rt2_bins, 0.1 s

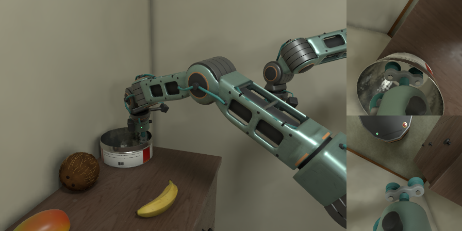R 453 75 930, 0 0 -100, 0 100 0, 40. L 720 410 852, 20 -15 -97, -92 33 -24, 40. Camera -158 715 1270, 85 -41 -33, -43 -90 0

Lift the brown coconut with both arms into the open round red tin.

0 128 128 128 128 128 128 0 125 119 128 128 128 128 0
